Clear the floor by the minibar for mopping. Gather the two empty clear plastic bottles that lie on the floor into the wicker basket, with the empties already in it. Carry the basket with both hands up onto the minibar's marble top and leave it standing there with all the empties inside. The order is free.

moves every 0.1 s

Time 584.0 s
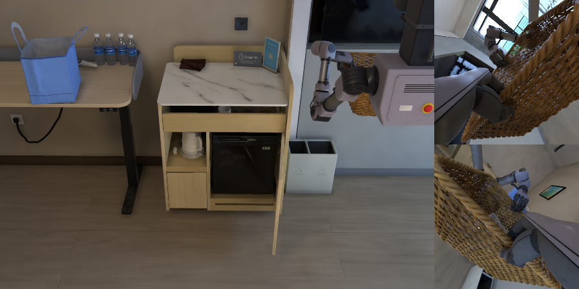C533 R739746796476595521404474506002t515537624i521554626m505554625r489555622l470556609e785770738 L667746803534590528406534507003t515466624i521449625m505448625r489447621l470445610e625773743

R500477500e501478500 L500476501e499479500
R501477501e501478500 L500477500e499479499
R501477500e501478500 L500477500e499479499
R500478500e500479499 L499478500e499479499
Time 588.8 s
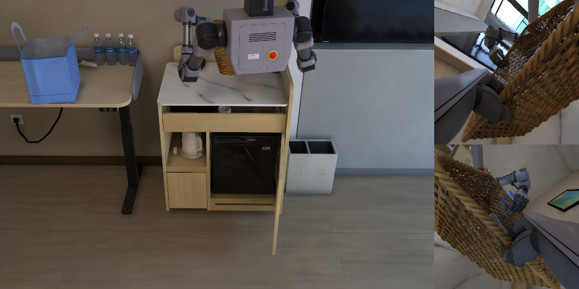C533 R561724879472595516404474487002t515537624i521554626m505554625r489554622l470555609e618745829 L488724872528590534407534489003t515466624i521449625m505448625r489447621l470445610e460749803

Rl499499500 Ll503505498 B509516503
Rl499499500 Ll503505499 B506510502
Rl499498500 Ll503504499
Rl499498499 Ll503505498
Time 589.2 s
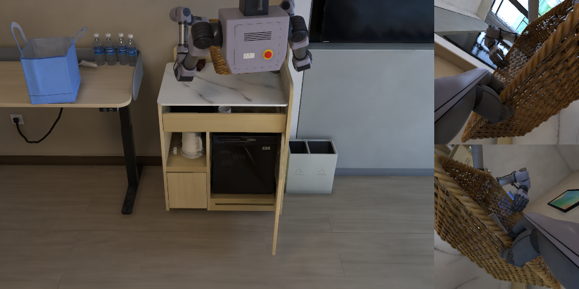C533 R556723880472595516404474487002t515537624i521554626m505554625r489554622l470555609e612745832 L484724873528590534407534488003t515466624i521449625m505448625r489447621l470445610e455749805

Rl499498499 Ll503506498
Rt506536481l499498499 Ll503505498
Rl498500500 Ll503505498
Rl498500500 Ll503505498
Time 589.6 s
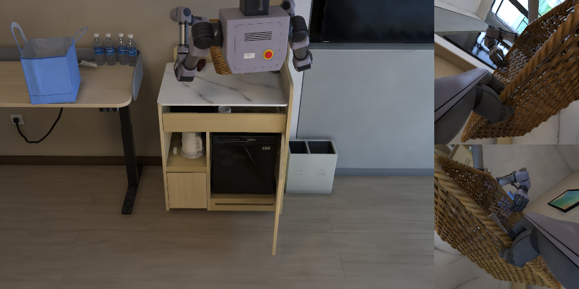C533 R557724880472595516404474487002t515537624i521554626m505554625r489554622l470555609e612745831 L484724873528590534407534488003t515466624i521449625m505448625r489447621l470445610e455749805

Rl498500500 Lt507462481l503505499
Rl498499500 Ll503504499
Rl498499500 Ll503505498
Rl498499500 Ll503506498
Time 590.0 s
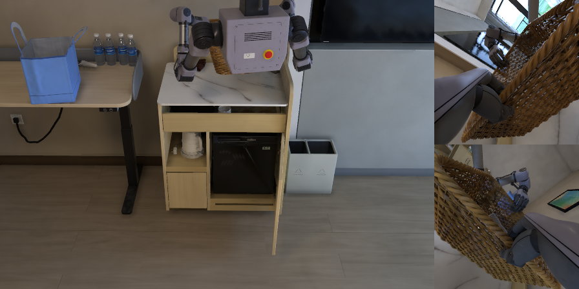C533 R557724880472595516404474487002t515537624i521554626m505554625r489554622l470555609e612745831 L484724873528590534407534488003t515466624i521449625m505448625r489447621l470445610e455749805

Rl498499500 Ll503505498
R500499503l498499500 L500499503500500500500l503505498
R500501509500502500500m500488493l498499500 L499500510500501500500l503505498
R498504517500503500500l498499500 L497503520l503504499
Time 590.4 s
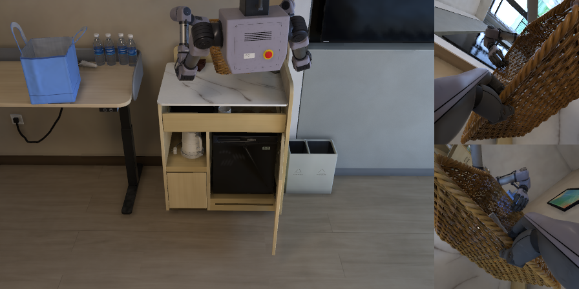C533 R556724883473595517404474488002t515537624i521554626m505554625r489555622l470556609e611745832 L484724876528590534406533490003t515466624i521449625m505448625r489447621l470446609e456748806

R495509525500503500500m500488494l498499500 L494509529501501499500l503504499
R491516528500503500500l498498500 L490516533501501499500l503504499
R486525526500503500500i498476488l498498499 L484524533500501499500l503505498
R480532519501503500500l499498499 L479531526500501500500l503505498
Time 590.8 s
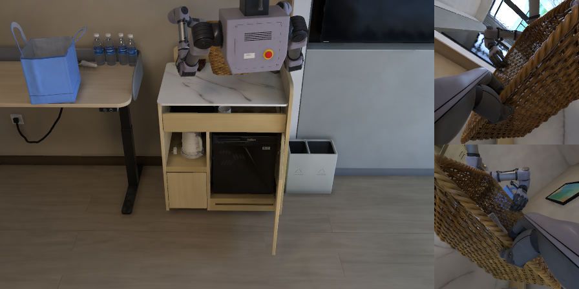C533 R552732894473595517404474491003t515537624i521554626m505554625r489555622l470555609e601747833 L479733889530590532406534493003t515466624i521449625m505448625r489447621l470446610e457744811

R475537510501503500500l498498500 L474536517501501500500l503505498
R472538503500503500500l498499500 L471538509501501500500m500510494l503504499
R473537498l498499500 L472536504500501500500l503504499
R476534497500502500500l498498499 L475533502l503504499
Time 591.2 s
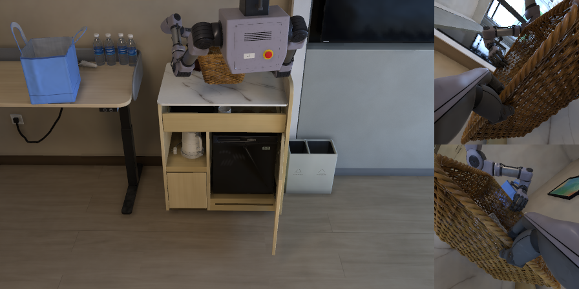C533 R541749895473595518404474494003t515537624i521554626m505554625r489555622l470556609e584753826 L468749892531590531406533496003t515466624i521449625m505448625r489447621l470446610e451744809

R480530496501502500500l498498500 L479529500501500499500l503505498
R485526496l498499500 L484526499l503505498
R489524497l498499500 L489523499500500500500l503505498
R495520499500501500500l498498499 L494519500l503505498
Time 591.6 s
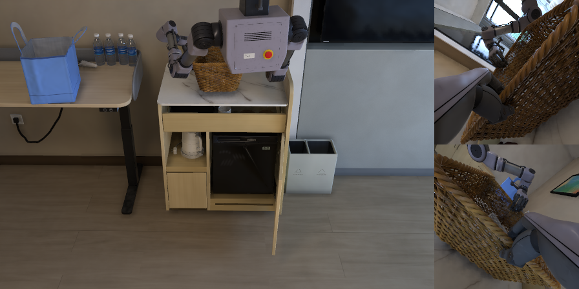C533 R535760893473595519404474495003t515536624i521554626m505554625r489555622l470555609e576756819 L462760892531590531406534497003t515466624i521449625m505448625r489447621l470446610e448744806

R498517500l498498500 L498516501l503504499
R500514500l498499500 L500513501l503504499
R500511500l498499500 L500510500l503504499
R500506500l498498499 L500506500500498499500l503505498
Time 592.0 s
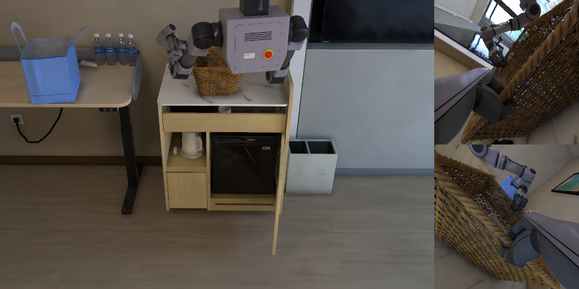C533 R535765893473595519404474495003t515536624i521554626m505554625r489555622l470556609e576758816 L462766892531590531406533497003t515466624i521449625m505448625r489447621l470446610e449745806

R500504500m500488493l498498499 L500504501l503505498
R500502500500501500500t507535481l498499500 Ll503505498
Rl498500500 L499500501l503505498
Rl498500500 Ll503505498
Rl498499500 Ll503505498
Rl498499500 Ll503504499
R500499500500500500500l498499500 L500499500l503504499
Rl498499500 Ll503505498
Rl498499500 Ll503505498
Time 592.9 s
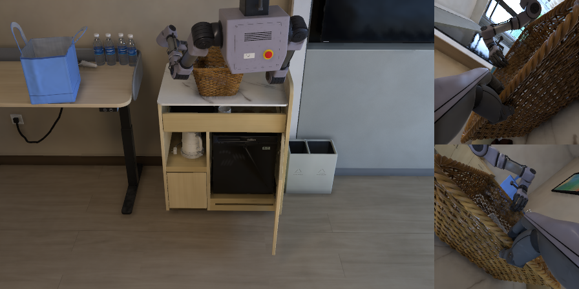C533 R535766893473594519404474496003t515536624i521553626m505554625r489554622l470556609e575758815 L462766892531590532406534497003t515466624i521449625m505448625r489447621l470446610e449746805

Ll503505498
Ll503504499
Ll503504499
Ll503505498
L500499500m500510495l503505498
R500500500t504527488i499482491m500491495r500497499 L500500500500500500500t505471489i499513494m500508496r500506497l502504499
R500501500t501510497i500494498m500497499r500499500 Lt501490497i500504498m500503499r500502499l501501500
R501502500t500499500i500501500m500501500r500501500l500501500 L499501501t500501500i500499500m500499500r500499500l500499500
hold
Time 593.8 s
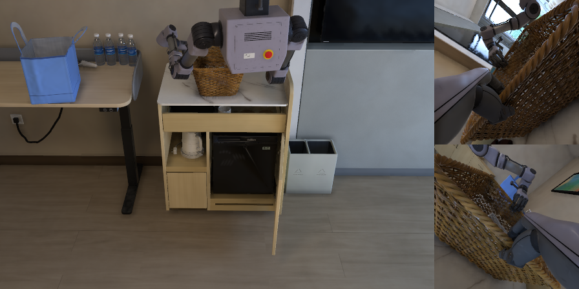C533 R535766893473594519404474496005t514535624i521554626m505555625r489555623l470556609e576758815 L462766892531590532406533497005t515468624i521448625m505447625r489446621l470445610e449746805

Ri500501500m500501500r500501500l500501500 Lm500499500r500499500l500499500
Rt500499500r500501500l500502500 Lt500500499i500499500r500499500l500499500
R500501500t500497500i500502500m500503500r500503500l499503500 Lt500503500i500497500m500497500r500497500l499497500
Rt501494500i501509500m500507500r499509500l499507500 Lt500506500i501490500m500491500r499492500l498493500
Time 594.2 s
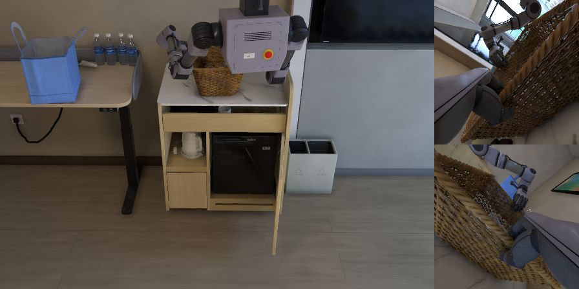C533 R535767893473594519404474496010t514532624i521557626m505558625r488558622l469559609e576758815 L462767892531590532406534497010t515470624i521445625m505444625r488443621l470442610e449746805

R500499500t501492500i501515499m500511499r499509499l498508501 L500500500t500507500i501487499m500487499r499491500l498490499
R501494500t500491500m500511500r499509499l498510501 L499495500t500508500i501487500m500487500r499491500l497488499
R501487500t500490500i501509499m500510500r499510499l498511500 L498489499t500508500i501489500m500489500r499490500l498489500
R502478499t500490500i501508500m500510500r499511500l498511500 L496481498t500509501i501489501m500490501r499489500l498489500
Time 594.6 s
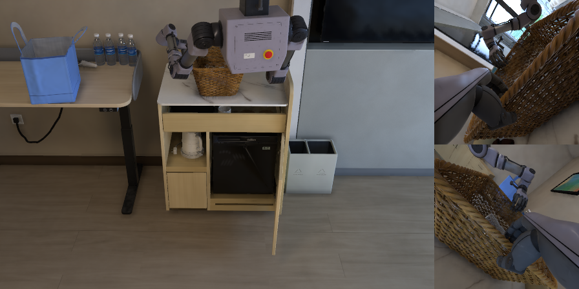C533 R535763893473594519404474496035t515521624i523572625m505571625r487571621l467572609e576758816 L461764892531590532406534497036t515480624i523429625m505429625r487431622l467428609e448745805

R504471498t500489500i501509500m500510500r499511500l497512500 L495474496500499499500t500510500i501489500m500490500r499488500l498490500
R506466496501501499500t500491500i501508500m500509500r499509500l498509500 L493467494t500509500i501491500m500491500r499489500l498491500
R508466493502503499500t500495500 L493465490500500500500t500505500
R512467487505505499500l500501500 L490465483t500501500
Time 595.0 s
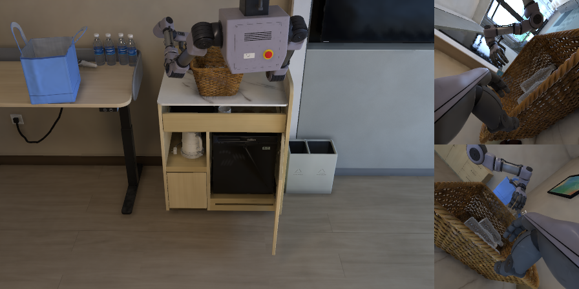C533 R538749891475594522403475498055t515512624i524581625m505581625r486582621l465582609e576756819 L458750889531590532406534496056t515489624i524419625m505419625r486418622l465418609e443743804

R516471483507508498500 L489467478
R519475478509510498500 L489471473499501500500
R519479478509510499500 L491476472499502500500
R517484482507508499500 L495484478499502500500
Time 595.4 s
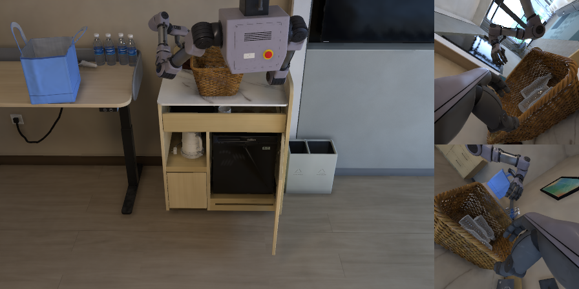C533 R546739883481591538403476508055t515511624i524581625m505582625r486582621l465582610e576759814 L454738878530590531406533497055t515488624i524419625m505418625r486418622l464417609e432741797

R512489487504506500500 L498490487
R506495494502503500500 L499496495499501500500
hold
L500500500500500500500
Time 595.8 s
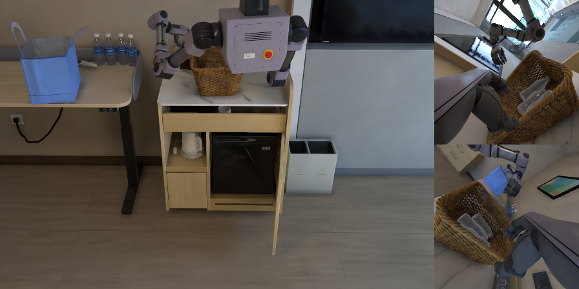C533 R549737881482590541404476511055t515511624i524581625m505582625r486582621l465582610e576760811 L454737875531590530406533498055t515488624i524419625m505418625r486418622l464417609e429740795

hold
hold
hold
hold
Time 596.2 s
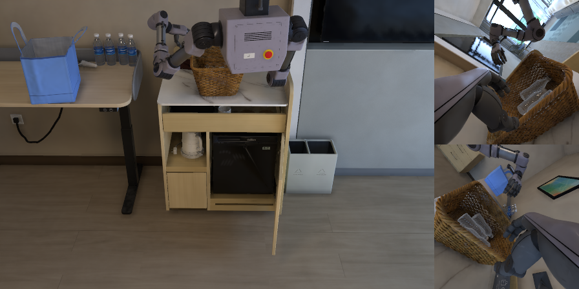C533 R548737881482590541404476511055t515511624i524581625m505582625r486582621l465582610e576760811 L454737875530590531406533498055t515488624i524419625m505418625r486418622l464417609e429740795

hold
hold
hold
hold
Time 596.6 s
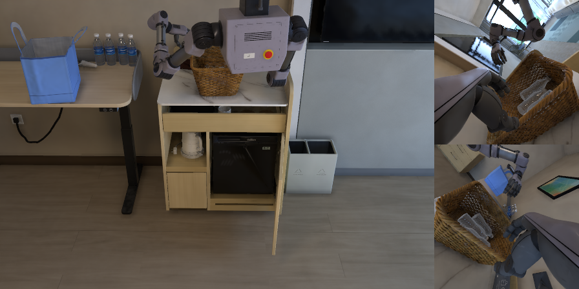C533 R548737881482590541404476511055t515511624i524581625m505582625r486582621l465582610e576760811 L454737875530590531406533498055t515488624i524419625m505418625r486418622l464417609e429740795

done
